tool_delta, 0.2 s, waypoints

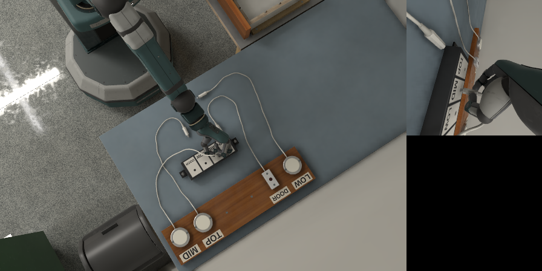R 48 1340 142, -3 64 -77, 99 -11 -13, 0, tips 18 36 106, 18 58 107, 6 45 63. Camera 1394, 0 99 16, 100 0 0

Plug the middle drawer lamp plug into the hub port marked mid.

R502499504500500500499t503519488i504481488m500499500
